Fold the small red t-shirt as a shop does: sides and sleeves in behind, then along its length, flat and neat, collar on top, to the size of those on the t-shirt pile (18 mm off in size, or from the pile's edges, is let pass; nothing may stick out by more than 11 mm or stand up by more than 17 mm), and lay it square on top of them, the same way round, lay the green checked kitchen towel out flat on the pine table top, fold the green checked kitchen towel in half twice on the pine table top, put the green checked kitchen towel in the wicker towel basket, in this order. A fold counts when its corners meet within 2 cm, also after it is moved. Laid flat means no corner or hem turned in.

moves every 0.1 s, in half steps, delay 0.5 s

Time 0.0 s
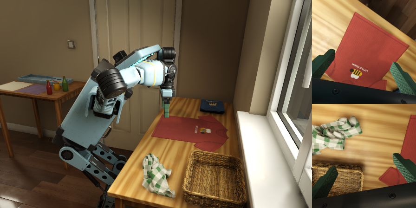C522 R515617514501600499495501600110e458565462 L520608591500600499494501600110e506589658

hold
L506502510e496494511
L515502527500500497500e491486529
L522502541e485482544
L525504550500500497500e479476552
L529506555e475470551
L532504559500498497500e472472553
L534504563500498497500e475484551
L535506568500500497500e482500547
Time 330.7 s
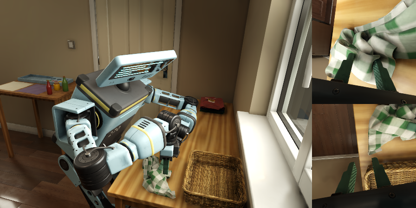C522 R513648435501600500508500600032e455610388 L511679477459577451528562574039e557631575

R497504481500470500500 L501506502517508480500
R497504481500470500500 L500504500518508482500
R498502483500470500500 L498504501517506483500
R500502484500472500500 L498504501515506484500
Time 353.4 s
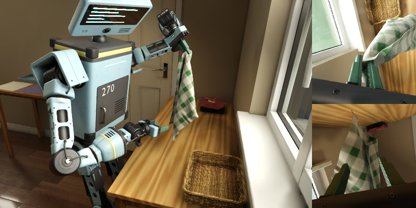C522 R513638514567520571427500569059e419632426 L543546537556576469448562558009e532540619

hold
hold
hold
hold
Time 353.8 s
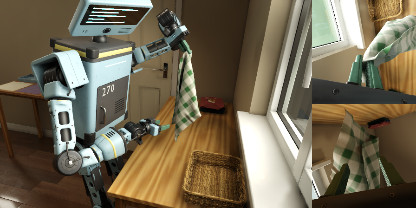C522 R514638519570517569430500571059e417637433 L544546538558576472444562555009e531538619

hold
hold
hold
hold
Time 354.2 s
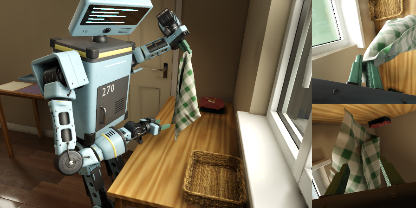C522 R515638520570517569430500572059e417638434 L544546538558576472444562555009e531538619

hold
hold
hold
hold
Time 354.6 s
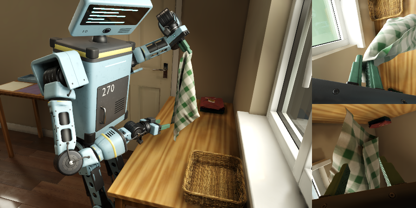C522 R515638520570517569430500571059e417638434 L544546538558576472444562555009e531538619

hold
hold
R505502506502500499496
R510504512502500499491
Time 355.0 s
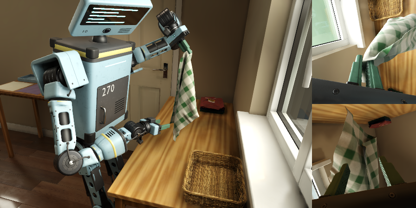C522 R515638520570517569430500571059e417638434 L544546538558576472444562555009e531538619

R514504517500500500500
R516504518500500500495
R517504520
R518504521500500500494
R518504521
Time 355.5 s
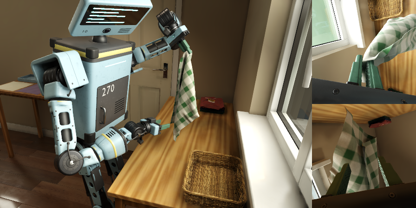C522 R516638521571517569430500572050e418638435 L544546538558576472444562555009e531538619

R517504520498500501495
R514504517
R510502512500500500500
R505502506
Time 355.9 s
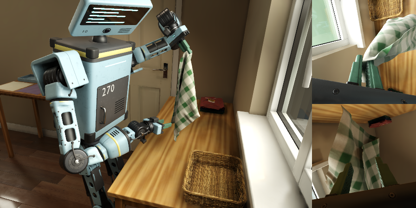C522 R520639526571516569430500571039e422639440 L544546538558576472444562555009e531538619

hold
hold
R505502506
R513504512500500500497
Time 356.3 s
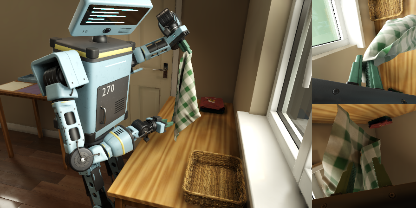C522 R523640529570517569430500571034e426640443 L544546538558576472444562555009e531538619

R517504517
R518506518
R518508518
R517508517500500500497
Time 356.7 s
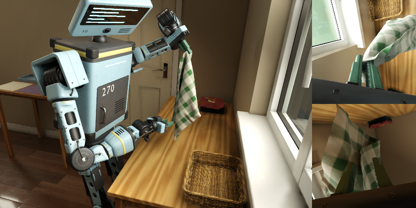C522 R523640530570517569430500571034e426640444 L544546538558576472444562555009e531538619

R512504514
R508502509
R504502505
hold
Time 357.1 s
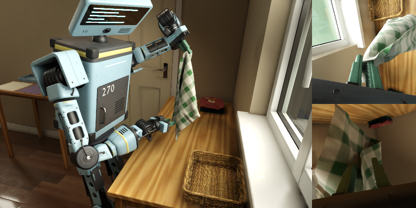C522 R528642534570517569430500571031e430640448 L544546538558576472444562555009e531538619

hold
R500500500500500500491
hold
hold
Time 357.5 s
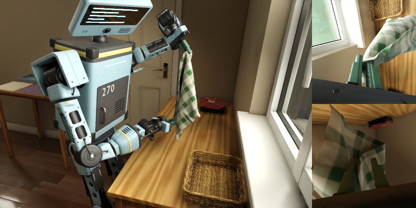C522 R530643536570517569430500571028e432640450 L544546538558576472444562555009e531538619

hold
R500500500500500500491
hold
hold
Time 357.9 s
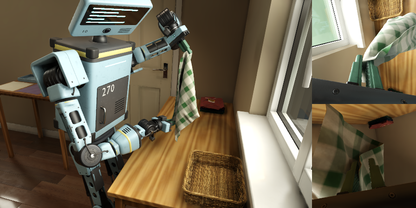C522 R530643536570517569430500571019e432640450 L544546538558576472444562555009e531538619

hold
hold
hold
hold
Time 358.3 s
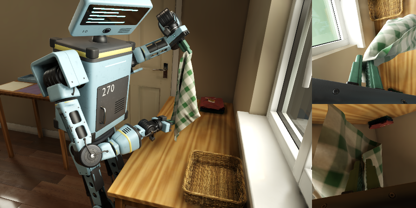C522 R530643536570517569430500571010e432640450 L544546538558576472444562555009e531538619

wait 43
R500500500500500500495
R500500500500500500495
hold
hold
hold
hold
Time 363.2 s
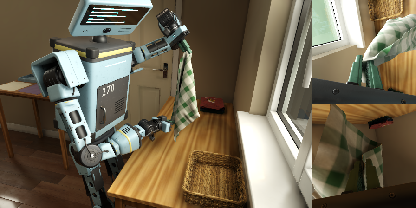C522 R530643536570517569430500571009e432640450 L544546538558576472444562555009e531538619

hold
hold
hold
hold
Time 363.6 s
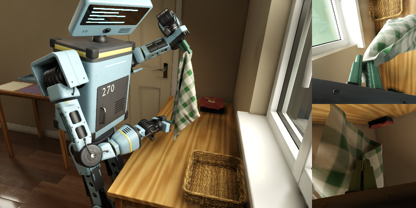C522 R530643536570517569430500571002e432640450 L544546538558576472444562555009e531538619

hold
hold
hold
hold
hold
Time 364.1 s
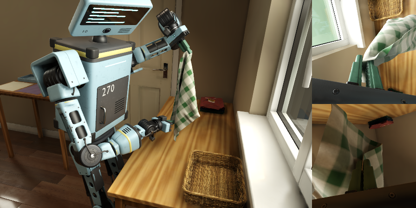C522 R530643536570517569430500571002e432640450 L544546538558576472444562555009e531538619

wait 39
R495494491497500503500 L498498504
R489488481494500502500 L497494505
R485488476491500502500 L497492508
R483488475490500503500 L498494507501500502500e492492509
R482486473490502503500 L499496508e489488512
R481484472488502505500 L498496510500498503500e489490512
R480486467487500506500 L499496511e494496508
R481478466487500503500 L498492510500500503500e494496508
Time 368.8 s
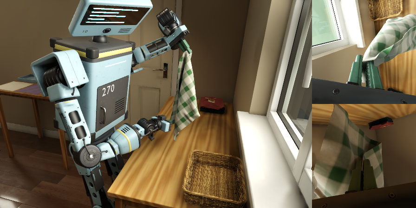C522 R527641532570521568430502571002e431640447 L543545539558577472444562555009e531538620

R477482464487500506500 L499500508
R477474461485500505500 L498496513501498502500
R475478461484500506500 L498500513
R475476461482500507500 L496500511500498503500
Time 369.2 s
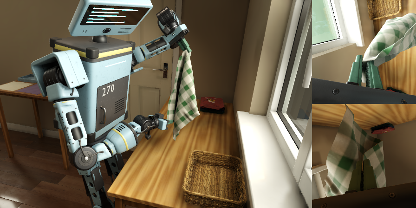C522 R524638527570528566430506572002e428639442 L543544541557577473443561555009e528535622

R476472460482500507500 L496500511501500504500
R478472459482500507500 L498502510
R478472456482500507500 L498506510500498503500
R475470456481500506500 L498506510500498503500
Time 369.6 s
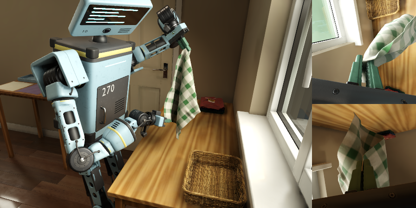C522 R519633519569538562430511571002e427636435 L543544543556579474442560555009e528536624

R476470454480500507500 L498508510501500504500
R478468456481500508500 L497510508
R479468457481500508500 L498510507500498503500
R481468456480500507500 L500512506500498503500
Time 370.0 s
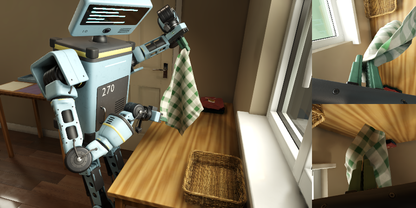C522 R513626509566549556430516569002e430630427 L542544545554580474440558555009e527537626

R482466455480500507500 L500516506501498504500
R482468455478500508500 L500518506
R483468456478500508500 L500520503501500502500
R485466458480500507500 L501520502501500504500
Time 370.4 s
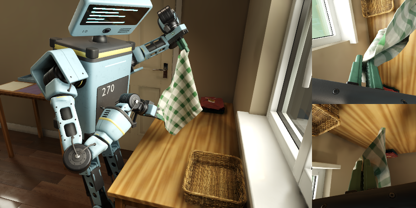C522 R508619499563561548429522567002e434622419 L541546547552581475438557555009e527538627

R488466458481500508500 L501522502
R489468459481500508500 L500524500500498503500
R492468460480500507500 L500526500500498503500
R493468461480500507500e521444482 L502526499501500504500
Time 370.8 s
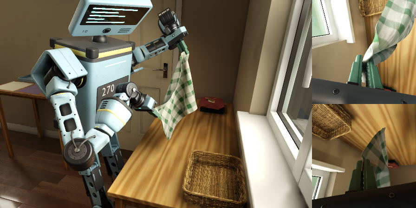C522 R504612489560571537427528563002e439612413 L541550548551583476436555554009e526540629

R493468464480502507500e517432477 L502528496501500504500
R494470463481502508500e512426474 L502530496
R496470464481500508500e506426476 L500528494501498502500
R495472467481500508500e504430480 L502530493501498504500
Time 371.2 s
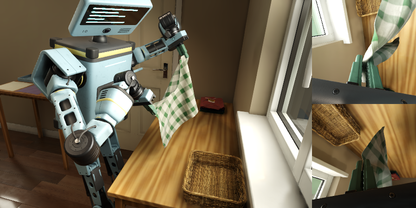C522 R501604480555579526426533558002e443602408 L541555548549584477434553554009e527542630

R497470469481500506500e501430483 L502528493
R498474470482500507500e498434486 L502530493500500503500
R501474473484500506500e498438489 L501528492
R502474475484500506500e496440493 L501528492500500503500
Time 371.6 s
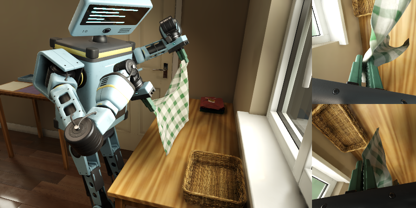C522 R500596471550586512424537553002e446586403 L542562548547586478432551553009e527545630

R500476476484500506500e496444495 L501528492
R502476477485500505500e495446497 L499524490501498502500
R501480480488502505500e497454497 L499526490
R501480480488502505500e500462500 L501524492500500503500
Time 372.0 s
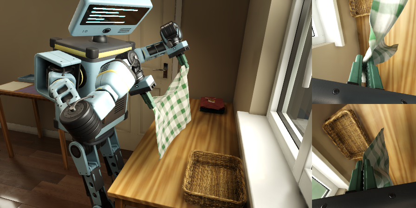C522 R499591465546589501422540549002e446571400 L542568546545586478431550553009e528547629

R501480483488500505500e500466503 L501520492
R502480487490500503500e498468504 L499518493
R501484489491500502500e497472503 L499518493501500502500
R501488489493500504500e497476503 L500514494
